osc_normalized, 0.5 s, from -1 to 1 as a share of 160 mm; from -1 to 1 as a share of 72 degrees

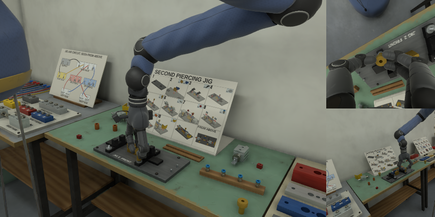R 457 -307 58, -1 0 -100, 80 60 -1, 15, tips 0 -22 158, 15 13 160, -15 19 160. Base. Camera -317 -604 521, 91 25 -34, 27 -96 2

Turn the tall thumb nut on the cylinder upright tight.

[0.000, 0.008, -0.001, -0.005, -0.001, -0.609, 0.99, 0.000, 0.000, 0.000, 0.000, 0.000, 0.000, 0.000, 0.000, 0.000, 0.000, 0.000, 0.000]
